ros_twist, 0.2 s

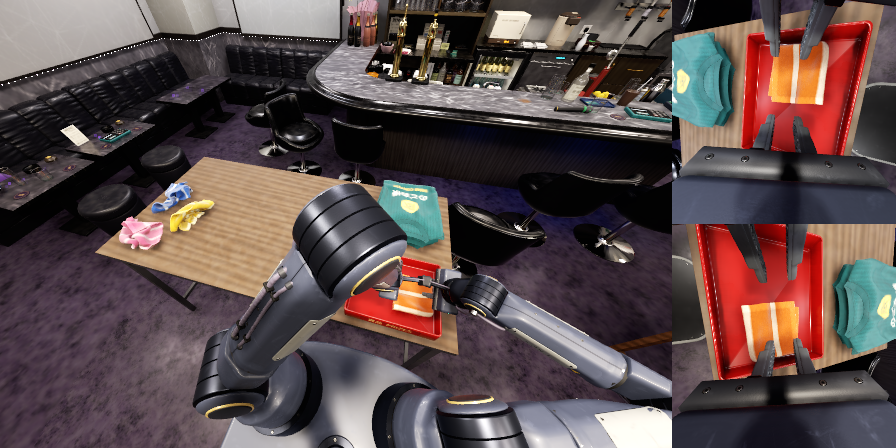R 404 -186 162, 42 25 -88, 90 0 43, 26. L 403 -85 163, 41 -24 -88, -91 0 -42, 26. Base. Camera 47 15 823, 63 16 -76, 25 -97 0

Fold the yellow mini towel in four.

right_twist: {linear: {x: 0.001, y: 0.003, z: 0.000}, angular: {x: 0.00, y: 0.00, z: 0.00}}
right_gripper: {position: 0.026}
left_twist: {linear: {x: 0.001, y: 0.003, z: 0.000}, angular: {x: 0.00, y: 0.00, z: 0.00}}
left_gripper: {position: 0.026}
cmd_vel: {linear: {x: 0.042, y: 0.174}, angular: {z: 0.00}}
